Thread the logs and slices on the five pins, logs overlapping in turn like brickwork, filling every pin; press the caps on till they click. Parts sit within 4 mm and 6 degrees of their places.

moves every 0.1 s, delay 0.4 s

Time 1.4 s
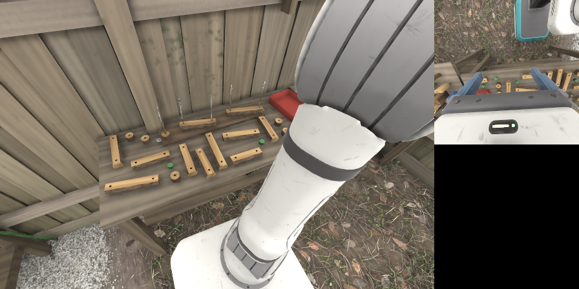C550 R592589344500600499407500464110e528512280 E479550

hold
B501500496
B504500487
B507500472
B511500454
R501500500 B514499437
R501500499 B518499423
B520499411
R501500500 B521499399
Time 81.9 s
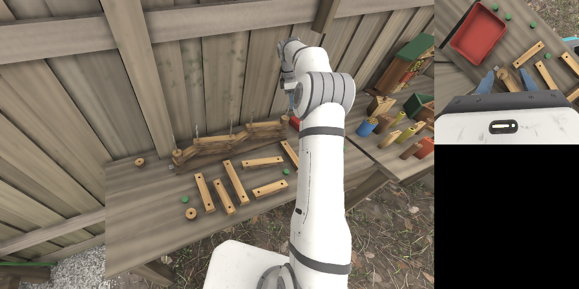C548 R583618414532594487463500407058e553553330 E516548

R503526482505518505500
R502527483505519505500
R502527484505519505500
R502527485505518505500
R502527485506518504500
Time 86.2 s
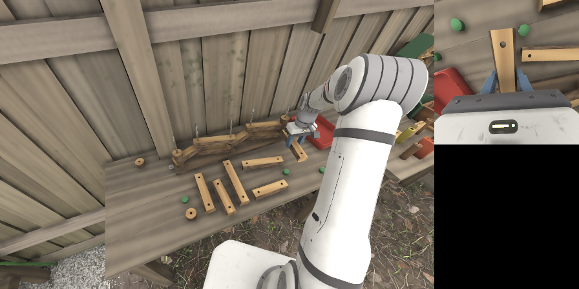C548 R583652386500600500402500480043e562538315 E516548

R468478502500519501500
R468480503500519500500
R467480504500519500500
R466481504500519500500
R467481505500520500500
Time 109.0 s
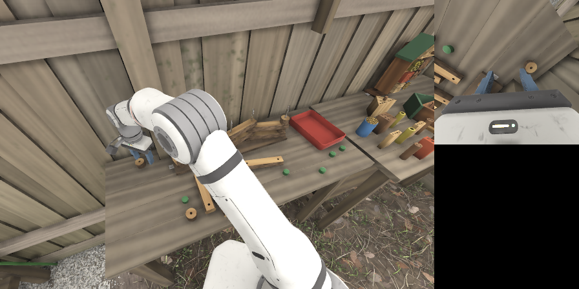C548 R424648360501600500406501534058e486550303 E516548

R491506510
hold
hold
hold
R500500500
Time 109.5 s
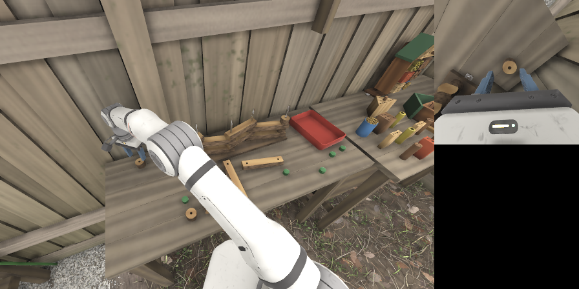C548 R410659373501600499405501531058e475575313 E516548

R500504500500500500496
R500511500
R500521500
R500531501
R501532500
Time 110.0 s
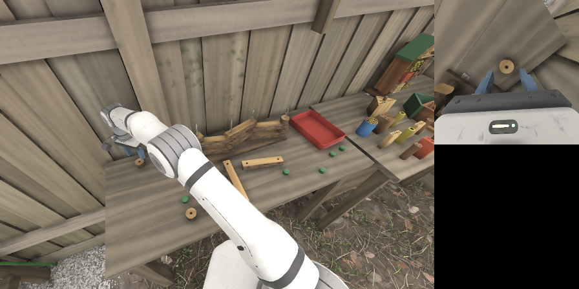C548 R409660374501600500405501532058e475577314 E516548

R501525500
R500513500
hold
R500501500
hold
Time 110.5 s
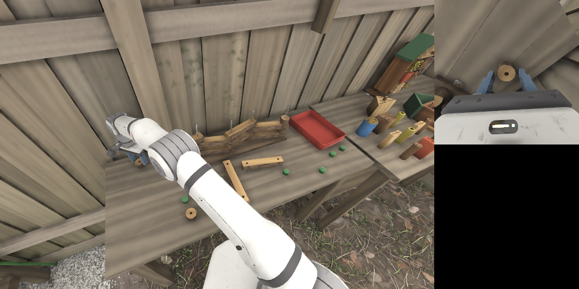C548 R409671374501600499405501532054e473582315 E516548

hold
hold
R500499500500500500473
hold
hold
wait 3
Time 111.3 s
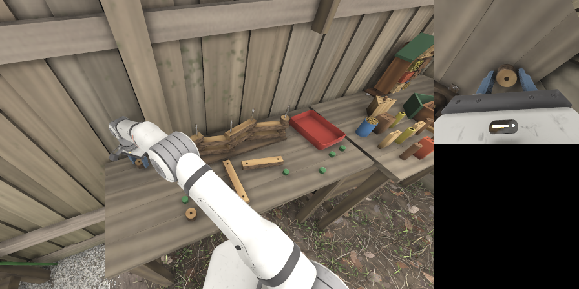C548 R409675374501600500405501532054e473584315 E516548

hold
hold
R500493500
R500484499
R502469498
R505458497
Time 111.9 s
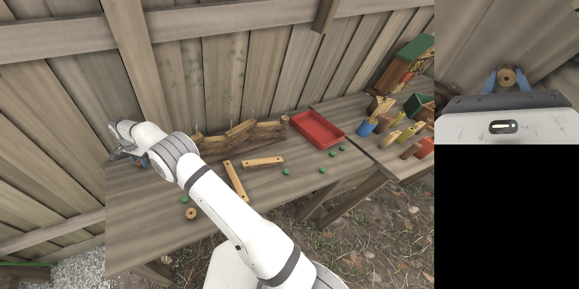C548 R409675374501600500405501532039e473584315 E516548

R511451494500498500500
R517450490500496500500
R521451487500495500500
R524452486500495500500
R527454485500494500500
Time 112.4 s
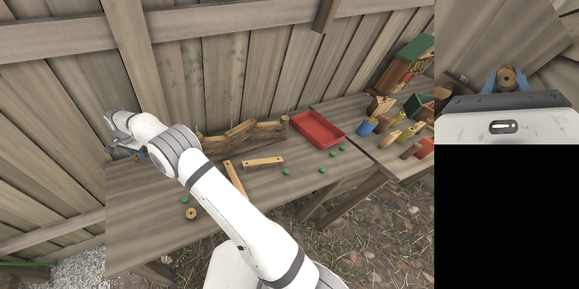C548 R410661374501600500405501531039e475577314 E516548

R530455485499494499500
R534458488499494499500
R538462493500494500500
R544469501500496500500
R547476508500498499500
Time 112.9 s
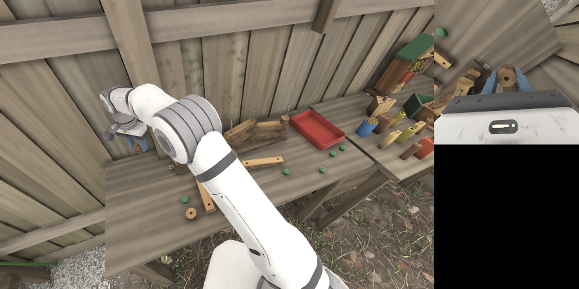C548 R422636367500600500402500522039e485553306 E516548

R546487516499499499500
R542496519
R532500517
R520501511
R509501505
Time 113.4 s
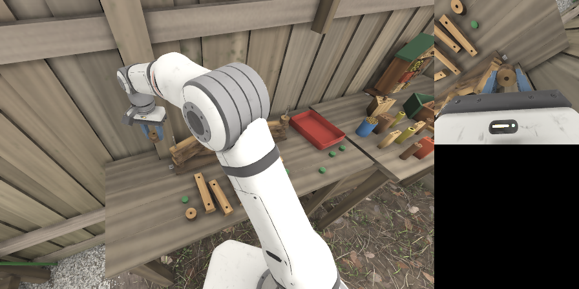C548 R444620366500600500401500515039e501536299 E516548

hold
hold
hold
R500503500
R500507500
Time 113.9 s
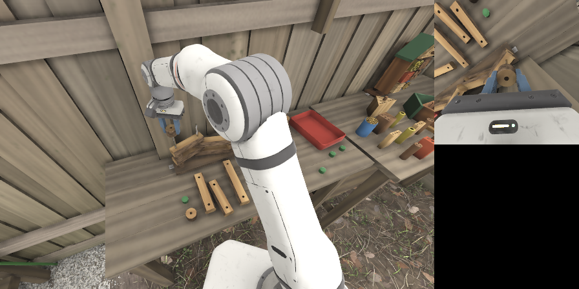C548 R456620372501600499401501515039e507534301 E516548

R500509500
R500509500
R500509500
R500510500
R500515500
R500522500
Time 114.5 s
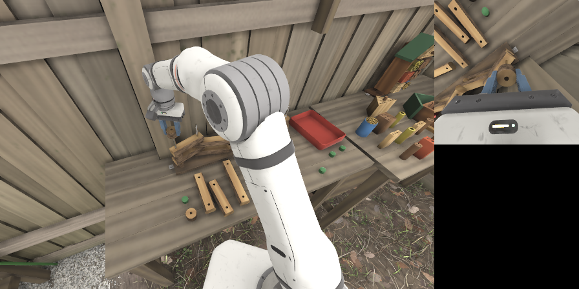C548 R456623373501600499401501515039e507534301 E516548

R500529500
R500532500
R500526499
R500516500
R500507500
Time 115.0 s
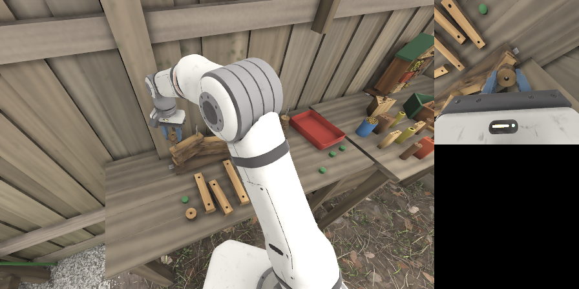C548 R456631373501600499401501515039e506536303 E516548

R500502500
hold
hold
R500500500500500500520
hold
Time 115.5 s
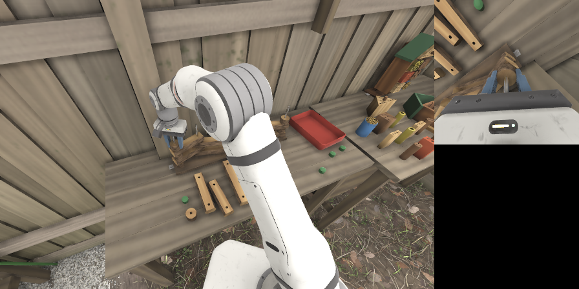C548 R456641373501600499401501515038e504539306 E516548

hold
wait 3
R500496500
R500490500
R501481497
R503474493
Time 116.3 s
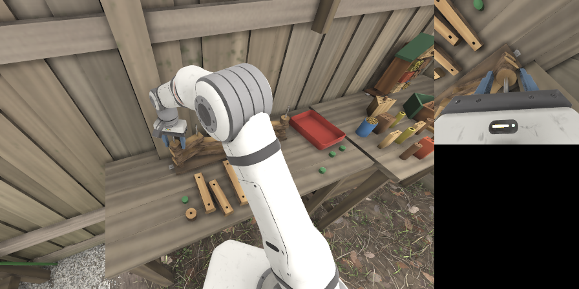C548 R456641373501600499401501515058e504539306 E516548

R506475486
R510484477500499500500
R518497473500496500500
R529508474500493500500
R538516479500491500500
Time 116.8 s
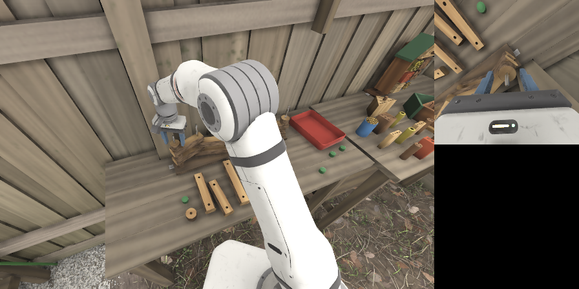C548 R456634371501600499401501515058e506536303 E516548

R543520484500489500500
R546522488500488499500
R547524490500488499500
R547525492500488500500
R546525493500488500500
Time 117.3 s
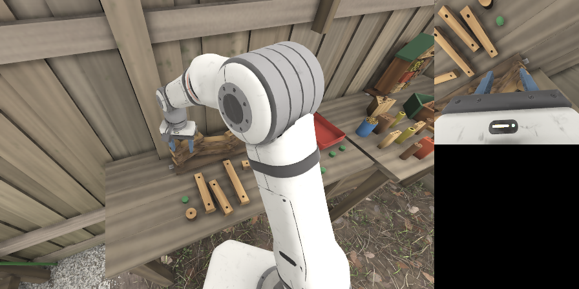C548 R468633360500600500400500506058e513527294 E516548

R546524493500488500500
R546524493500488500500
R546523494500489499500
R543523494500492499500
R535519495500495499500
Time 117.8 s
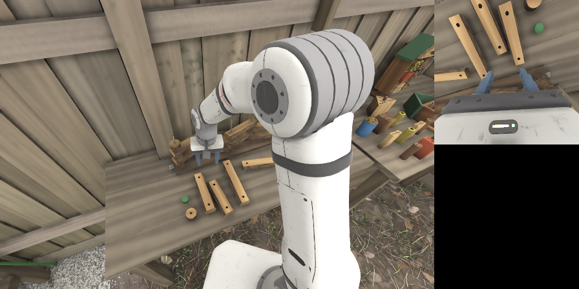C548 R492646354500600500401500484058e522524293 E516548

R524513496500497500500
R513506498
R505502499
R501500500
R500500500
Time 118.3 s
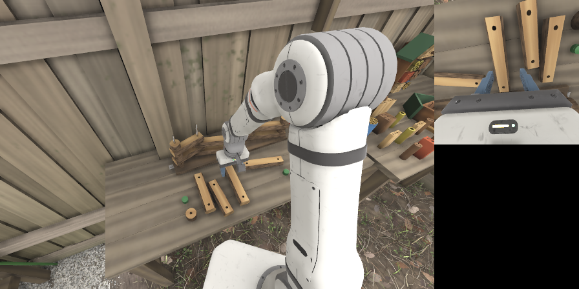C548 R514658351500600500405500468058e530525297 E516548

hold
R500504500
R500510500
R500520500
R500530500
R500532500
